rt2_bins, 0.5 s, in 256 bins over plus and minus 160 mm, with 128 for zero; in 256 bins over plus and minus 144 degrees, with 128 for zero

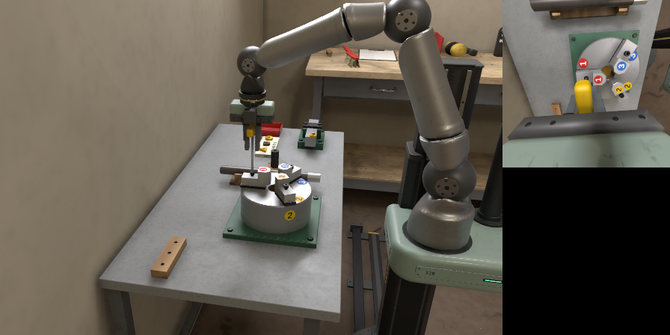R -26 -489 223, -1 0 -100, -4 100 0, 17. Base. Camera 1021 -273 677, -88 -18 -44, -20 98 0

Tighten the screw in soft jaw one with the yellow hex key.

0 128 128 124 128 128 84 255 128 128 128
